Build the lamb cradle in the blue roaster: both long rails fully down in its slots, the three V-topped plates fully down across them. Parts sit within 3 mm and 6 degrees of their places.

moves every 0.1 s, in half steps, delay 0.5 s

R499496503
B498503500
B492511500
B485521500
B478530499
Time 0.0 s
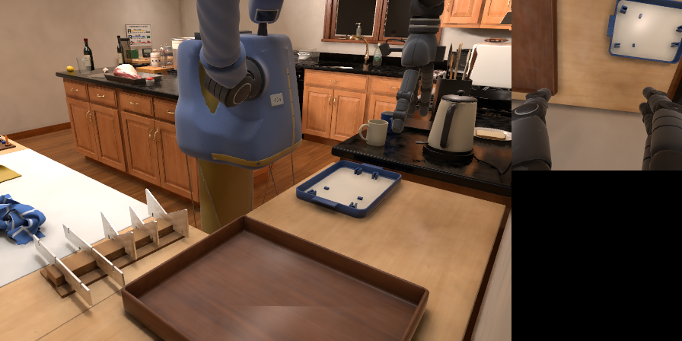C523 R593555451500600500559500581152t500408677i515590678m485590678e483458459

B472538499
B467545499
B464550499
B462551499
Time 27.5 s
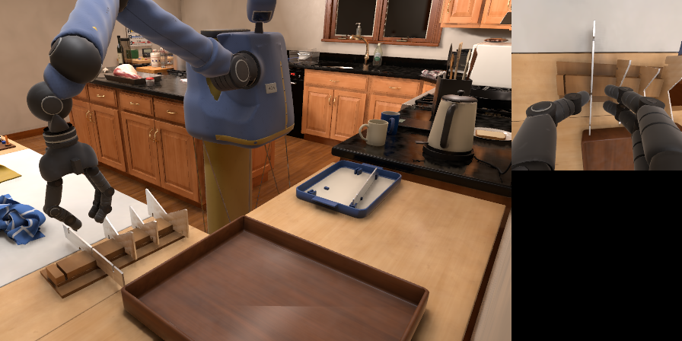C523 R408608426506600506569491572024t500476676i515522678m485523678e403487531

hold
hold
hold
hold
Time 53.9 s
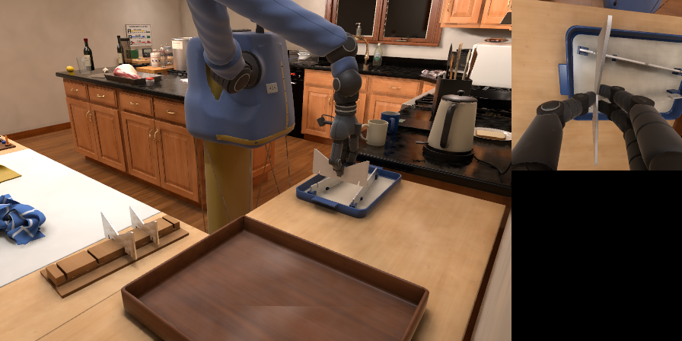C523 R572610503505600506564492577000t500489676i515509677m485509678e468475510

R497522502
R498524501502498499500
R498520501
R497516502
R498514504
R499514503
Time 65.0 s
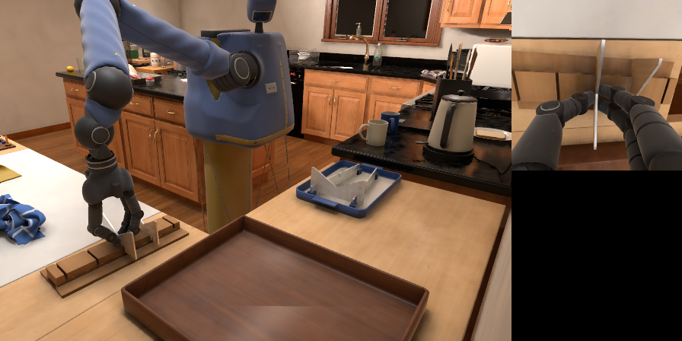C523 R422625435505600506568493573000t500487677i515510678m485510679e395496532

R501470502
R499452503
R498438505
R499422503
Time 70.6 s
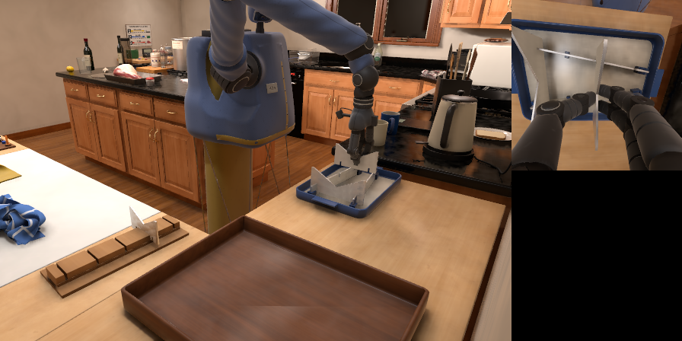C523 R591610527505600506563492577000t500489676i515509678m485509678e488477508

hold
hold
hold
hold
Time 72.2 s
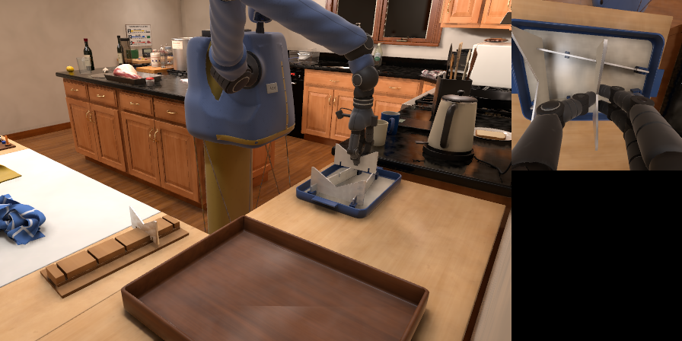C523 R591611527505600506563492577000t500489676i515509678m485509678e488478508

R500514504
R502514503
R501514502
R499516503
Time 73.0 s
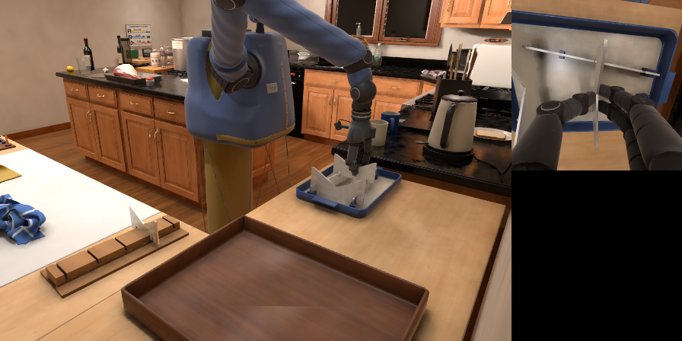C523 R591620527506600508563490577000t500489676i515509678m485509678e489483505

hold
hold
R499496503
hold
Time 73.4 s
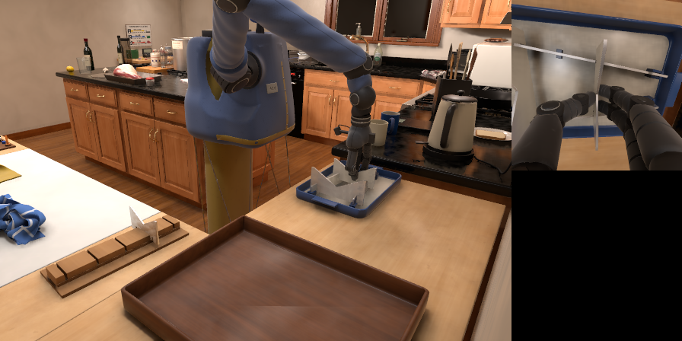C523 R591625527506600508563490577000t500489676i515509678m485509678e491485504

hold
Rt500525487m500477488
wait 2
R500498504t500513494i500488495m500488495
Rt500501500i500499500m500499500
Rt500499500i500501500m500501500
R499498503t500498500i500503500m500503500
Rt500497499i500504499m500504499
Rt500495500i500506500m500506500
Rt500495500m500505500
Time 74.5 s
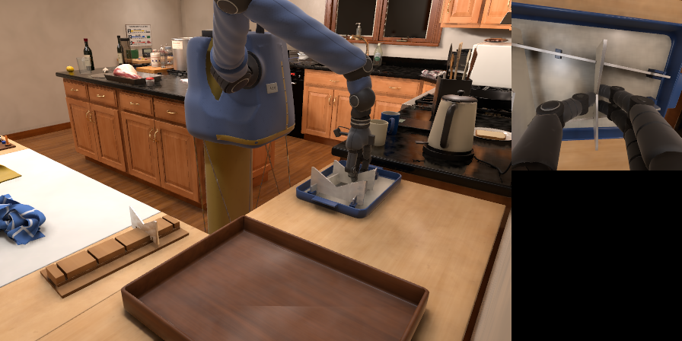C523 R591625527506600508563490577000t500488676i515509678m485509678e491485503

Rt500498500
R499490503t500494500i500507500m500507500
R499476503
R498454501
R496434500
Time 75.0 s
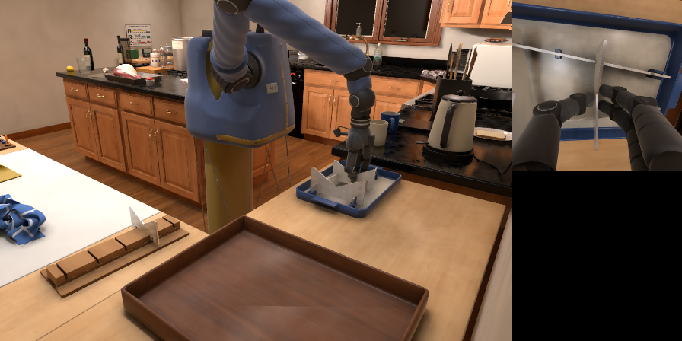C523 R591626527506600508563490577007t500484676i515514678m485514678e492485503

R477426492e451480511
R452426481e424488508
R428438467e403498504
R412458458e398510503
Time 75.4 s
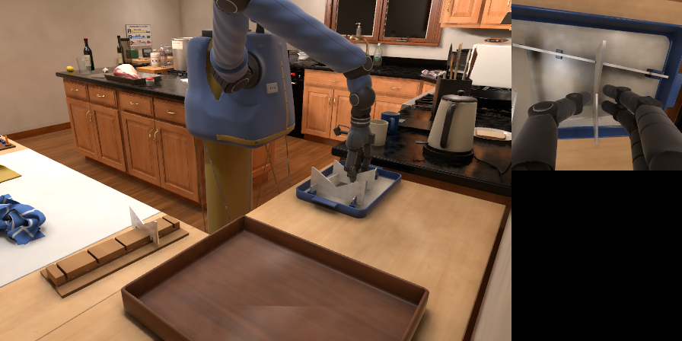C523 R591624527506599508563490577021t500478676i515521678m485521678e491484504

R405478455e396524499
R404490456499502503500e398534498
R403494454e399542500
R401498455
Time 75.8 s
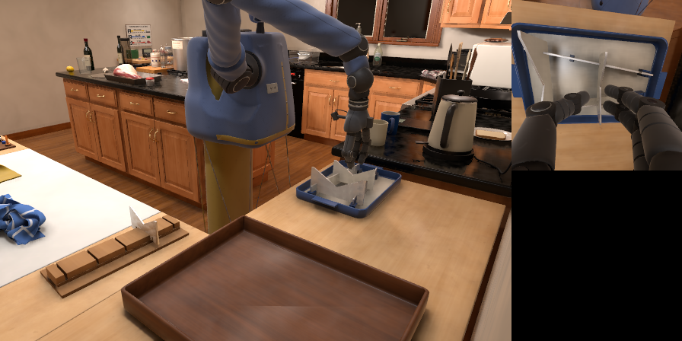C523 R586609524506599508563490577024t500476676i515522678m485523678e479479506

R401500455
R401498455498502504500
R403498454
R405498455498502504500e414574507
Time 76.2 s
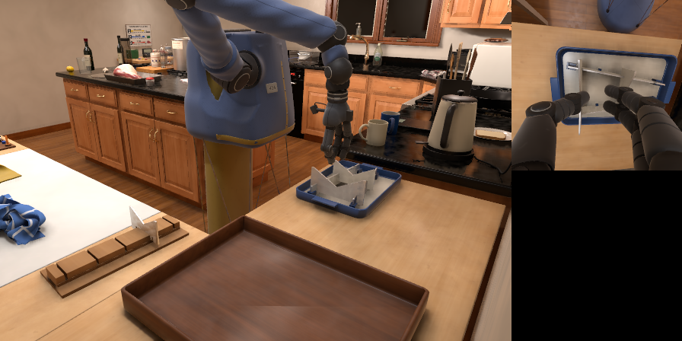C523 R566603514507599508563489576024t500476676i515523678m485523678e455484507

R416500460
R431500468
R445498476e463526512
R449498478498502504500e467506519
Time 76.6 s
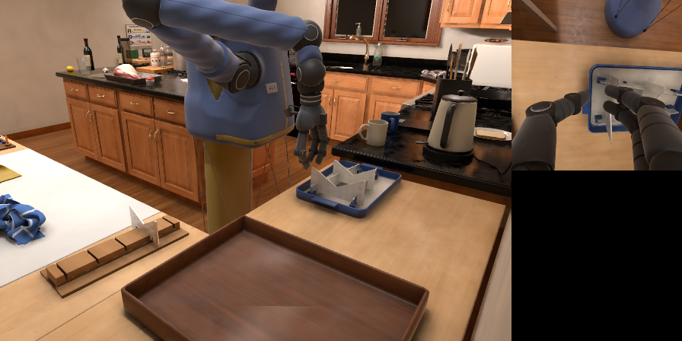C523 R545603503507599508564489576024t500476676i515523678m485523678e432495508

R448498477e466490526
R445498476e467480530
R442498475e468466537
R441498476e474444544
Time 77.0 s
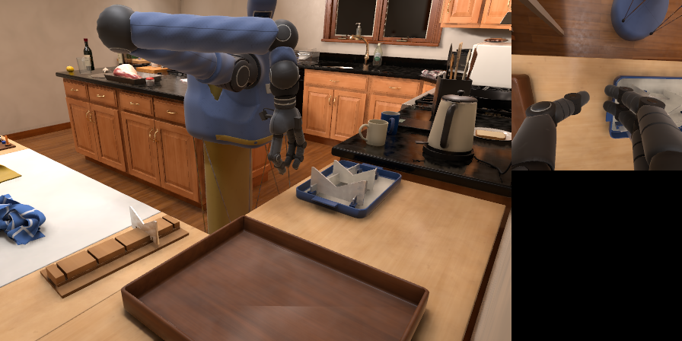C523 R527603494507599508565489575024t500476676i515523678m485523678e415512510

R427498468499502503500e478416558
R413496460e483396572
R403494454498502501500e479422565
R398494454e471462551
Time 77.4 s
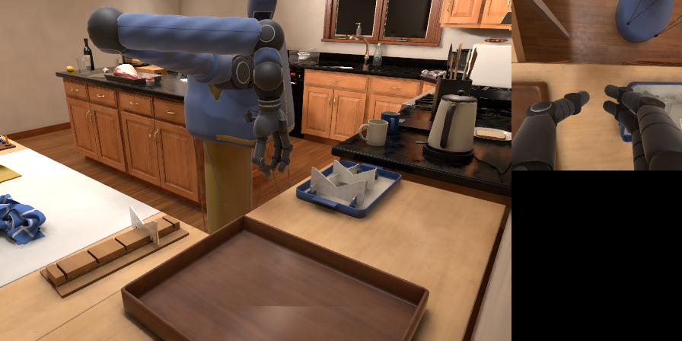C523 R515603489506600507565490575024t500476676i515523678m485523678e407510515

R400498453497502499500e469486538
R402498452e477486532
R403498454498502501500
R404496456
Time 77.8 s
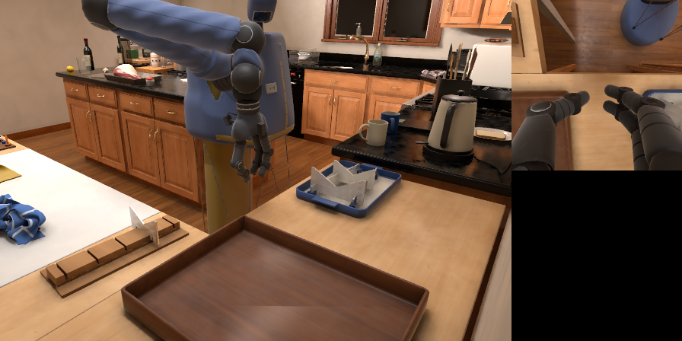C523 R500604481505600508566491574024t500476676i515523678m485523678e402493528

R404498456498502504500
R401498455498502504500
R401502455
R404504456498502501500
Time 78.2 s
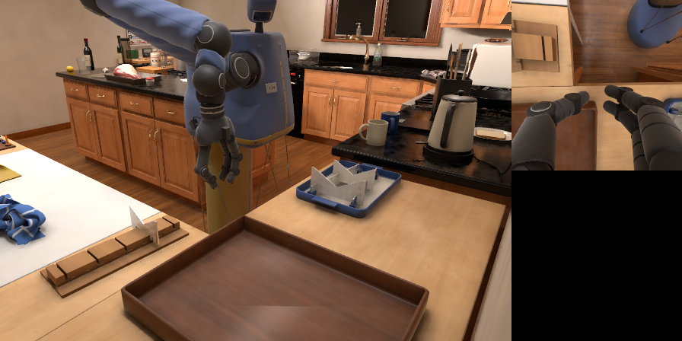C523 R478604470506600507567491574024t500476676i515523678m485523678e396486538

R415510459
R428516467
R451520479
R474520490
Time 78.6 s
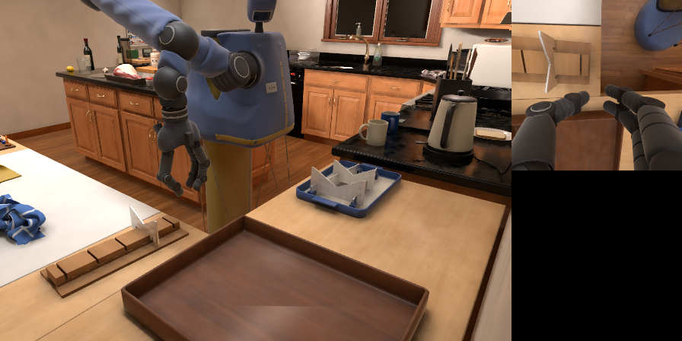C523 R457604459506600507568491573024t500476676i515523678m485523678e393483543

R490512499
hold
hold
hold
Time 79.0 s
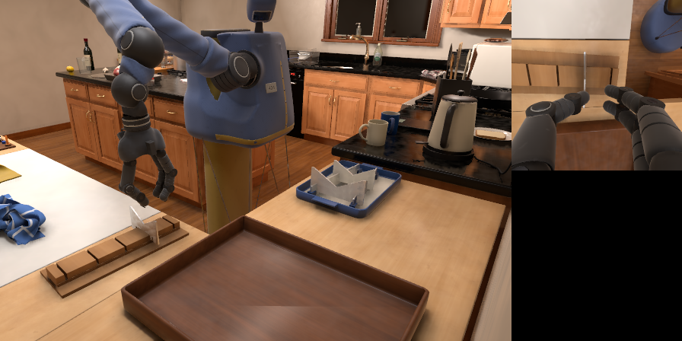C523 R438607450506600507569491572024t500476676i515523678m485523678e392484543

R501498502
hold
hold
hold
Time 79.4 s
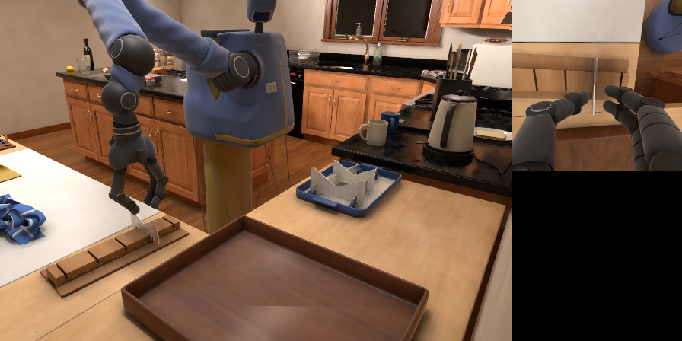C523 R434610448505600506569492572024t500476676i515523678m485523678e392485542

hold
hold
hold
R499508503
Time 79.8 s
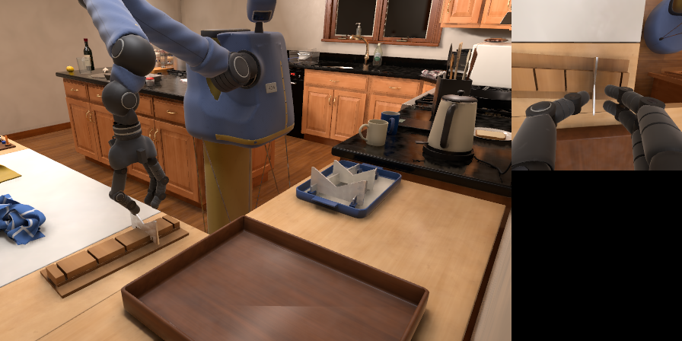C523 R434610448505600506569492572024t500476676i515523678m485523678e392485542

R498520504t500503500i500496500m500496500
R498534504t500504500i500495500m500495500
R498542501498498501500
R499542503t500502499i500498499m500497499
R500538504t500510496i500492497m500492497
R499528503t500502499i500498499m500498499
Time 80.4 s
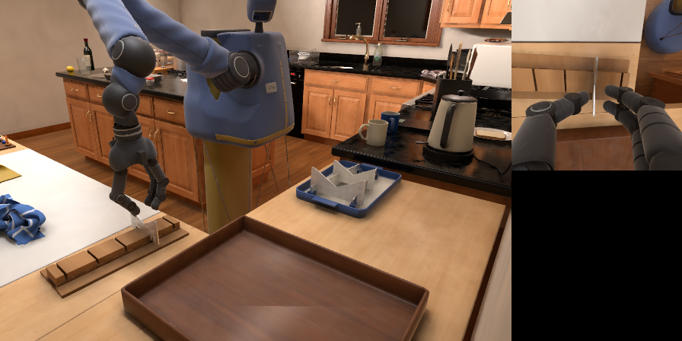C523 R434612448505600506569492572024t500476676i515522678m485523678e392486542

R499518503t500506498i500495498m500495498
Rt500510496i500492497m500491497
R500500504t500510496m500492497
Rt500493504i500506503m500507503
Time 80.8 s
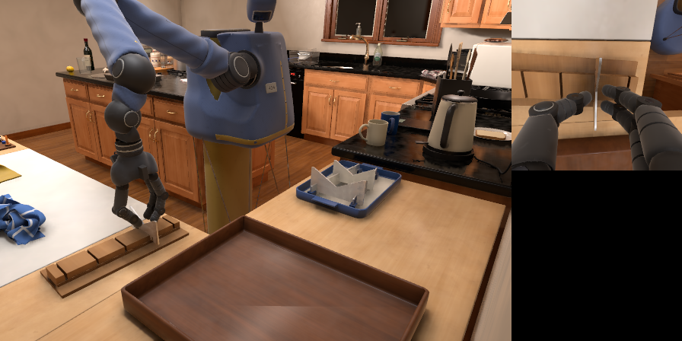C523 R434621448505600506568493573014t500481676i515517677m485517678e391490540

Rt500501501i500500501m500499501
Rt500513494i500491496m500490496
Rt500525487i500480491m500479491
R501496502m500482492
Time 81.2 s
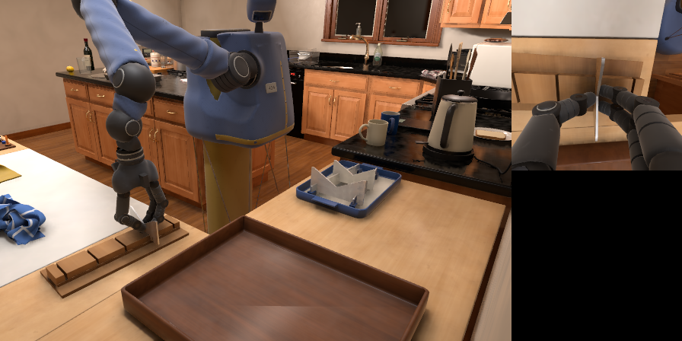C523 R434625448505600506568493573000t500488673i515511675m485511675e391492538

Ri500483493
Rm500482492
hold
hold
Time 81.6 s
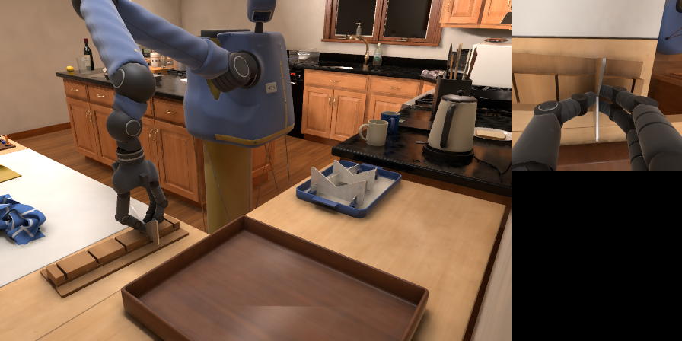C523 R434625448505600506568493573000t500489674i515511675m485511676e391492538

hold
hold
R499494503
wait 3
R499484503
R499470503
R499456503
R499448503
R501434502
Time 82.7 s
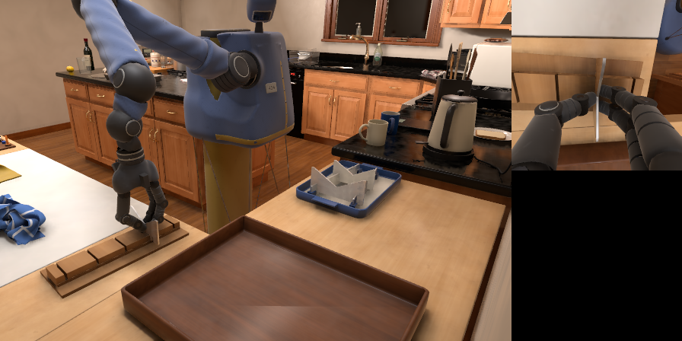C523 R434625448505600506568493573000t500490674i515510676m485510676e391492538

R501428502
R499438503
R499458503
R499478503
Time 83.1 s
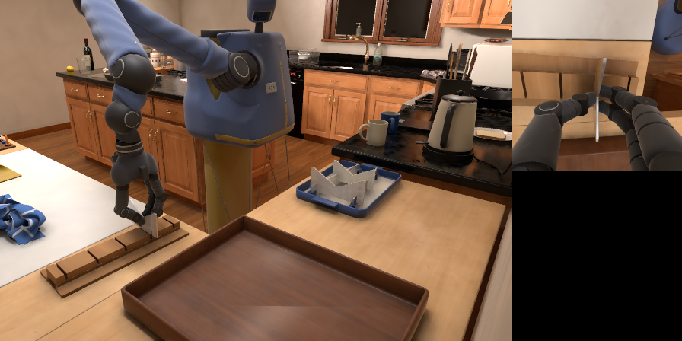C523 R434619448505600505568493573000t500490674i515510676m485510676e391490540

hold
hold
hold
hold
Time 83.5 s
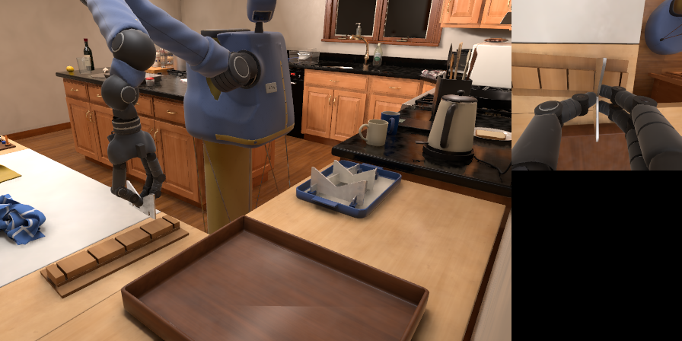C523 R434606448505600505568493573000t500490674i515510676m485510676e392483543

R514494513
R532492521
R553492532
R569490541
R584490551
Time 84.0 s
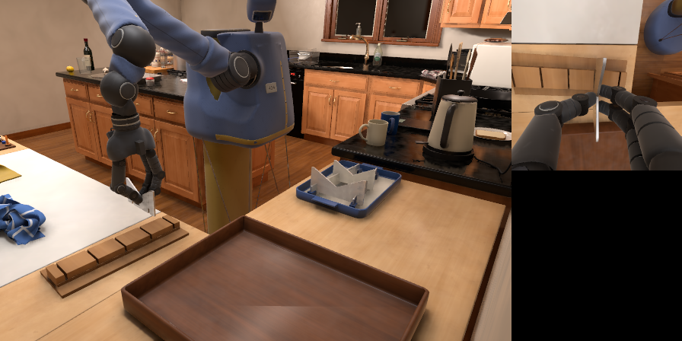C523 R434605448505600506568493573000t500490674i515510676m485510676e393482544

R592490556
R594490557
R596488556502498499500
R597488558
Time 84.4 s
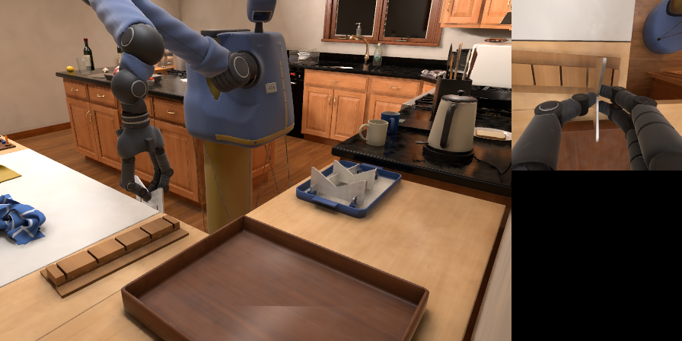C523 R440605452505600505568493573000t500490674i515510676m485510676e393482545

R597490558
R596490556501498497500
R596490556
R597490558
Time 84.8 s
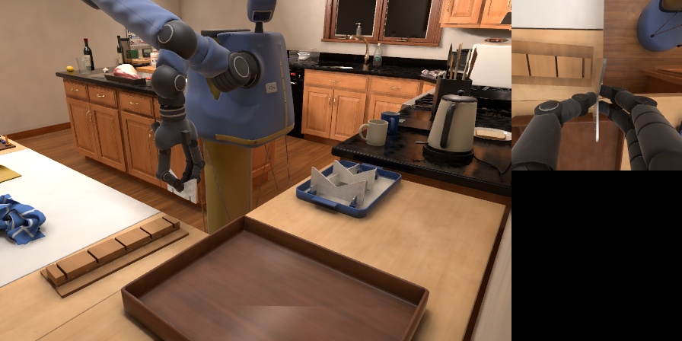C523 R460603463504600505568494573000t500490674i515510676m485510676e393483544

R597490558
R596488556502498499500e536512459
R596488556e545506458
R597490558e551500460
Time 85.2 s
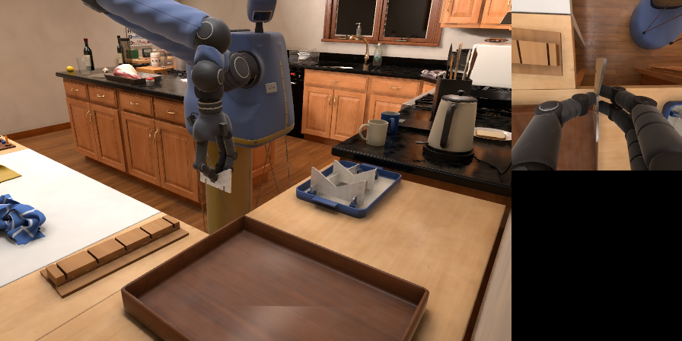C523 R481602474504600505567494574000t500490674i515510676m485510676e396485539

R597490558501498497500e556496461
R593490555e561488466
R592490554e567480472
R593492555e573474475
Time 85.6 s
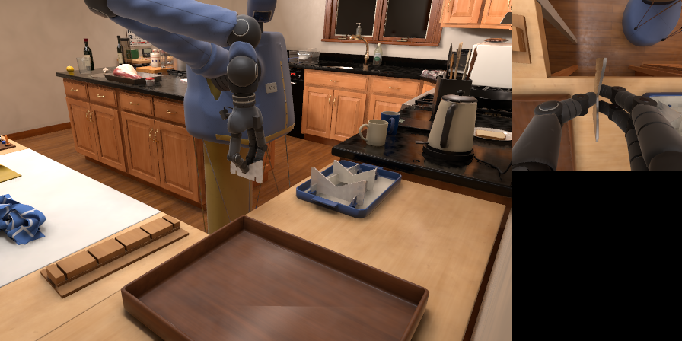C523 R502600486504600505566494574000t500490674i515510676m485510676e403488530

R596492556502498496500e580470480
R596492556e584468482
R596492556e586470486
R596492556e592472487
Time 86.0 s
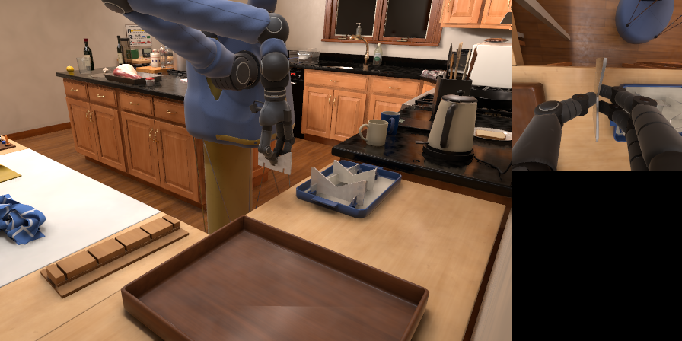C523 R523599498504600505566494575000t500490674i515510676m485510676e417484522

R596494556501498497500e594474491
R596494556
R598494555502498496500
R598494555
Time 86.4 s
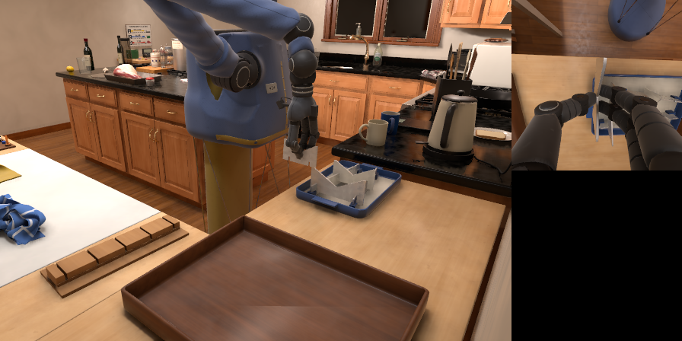C523 R543598510504600505565494576000t500490674i515510676m485510676e437475519

R596496556e592512480
R598498555501498497500i500482492e593520477
R597502553e593522482
R592510554e592532480
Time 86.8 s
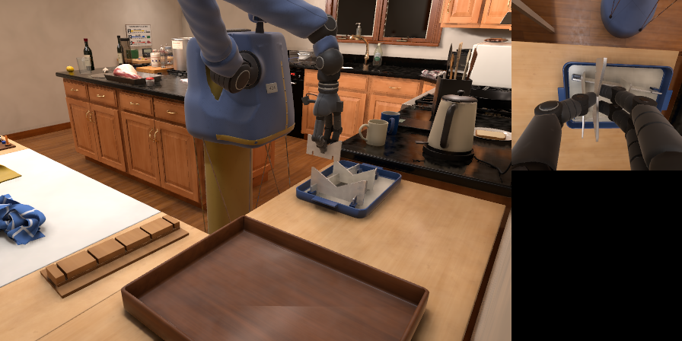C523 R564598522504600505564494576000t500490674i515510676m485510676e459466518

R583518550e591530486
R565530537e573540479
R544540526e552566462
R521540513e528572456
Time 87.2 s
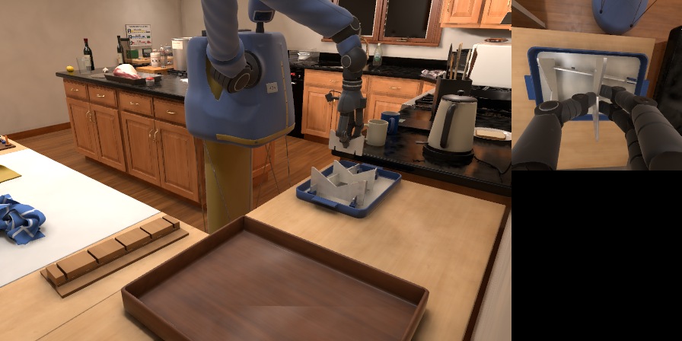C523 R585598534504600506564493577000t500490674i515510676m485510676e481465516

R507530505e511554466
R500514504e503532480
Re500516491
R500496504
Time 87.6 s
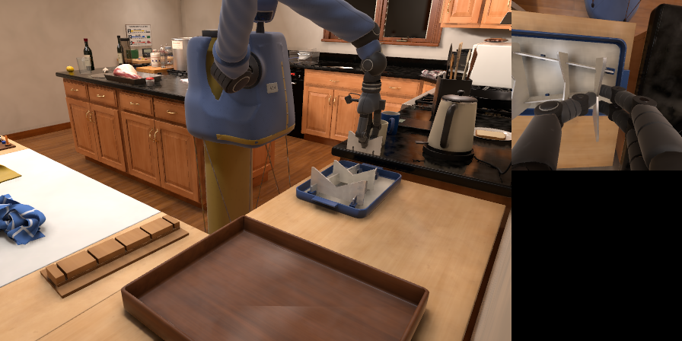C523 R603603544504600506563493577000t500490674i515510676m485510676e501470514

hold
hold
hold
hold
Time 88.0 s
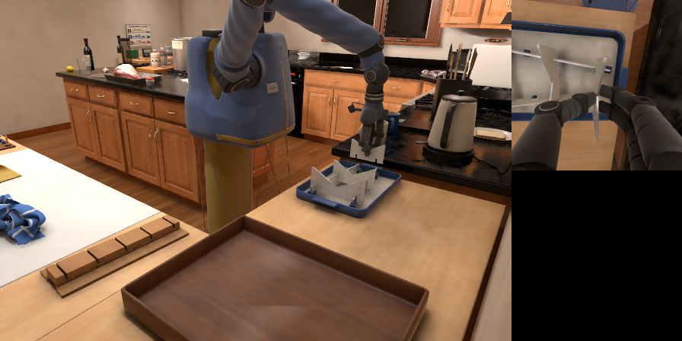C523 R606610545505600506563492577000t500490674i515510676m485510676e506481507

R498498501
hold
hold
hold
hold
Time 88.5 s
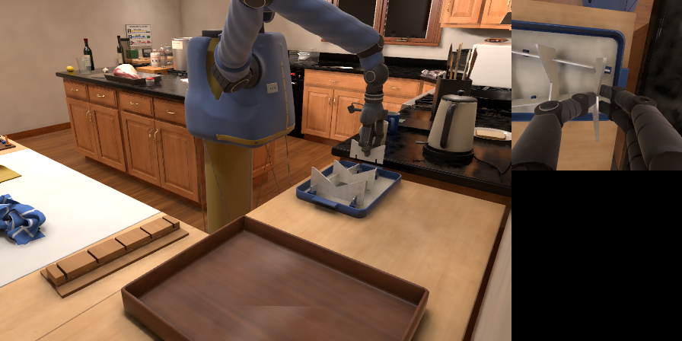C523 R606610546505600506563492577000t500490674i515510676m485510676e505481507

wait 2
R499504503502500499500
R499514503503498498500
R497522502505498497500
R497526502505498497500
R498522504
R499518503502500499500t500520489i500482491
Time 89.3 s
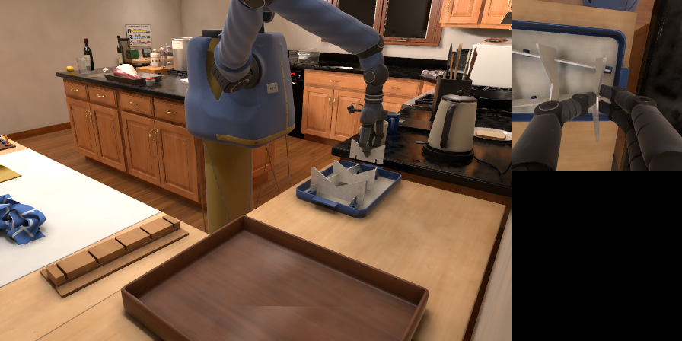C523 R606611545506600506563492577000t500490674i515510676m485510676e505482507

R500516504
R499516503
R499516503
R499516503
